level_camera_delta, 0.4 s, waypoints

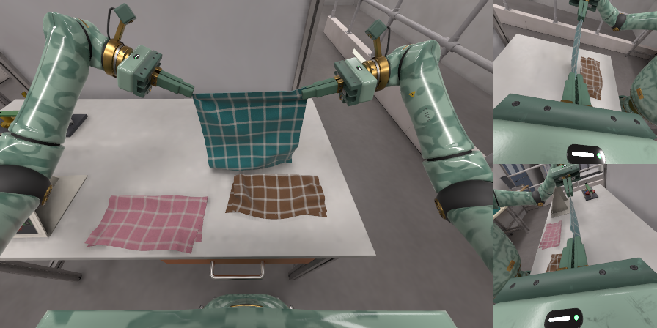R 140 227 389, -96 29 0, 0 1 100, 2. L -134 221 388, 89 46 -1, -1 0 -100, 2. Base. Head 0 52. Camera 1331, 0 79 62, 100 0 0

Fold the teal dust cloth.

R500521531500501497498 L500521532500499500502 B500500500
